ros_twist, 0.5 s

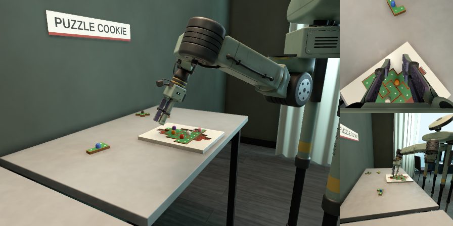R 662 -62 89, 38 26 -88, 57 -82 0, 30. Base. Camera 421 811 336, 22 -95 -24, -97 -23 0

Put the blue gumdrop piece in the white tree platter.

twist: {linear: {x: 0.207, y: 0.160, z: 0.016}, angular: {x: 0.02, y: 0.00, z: -0.38}}
gripper: {position: 0.030}
cmd_vel: {linear: {x: 0.000, y: 0.000}, angular: {z: 0.000}}
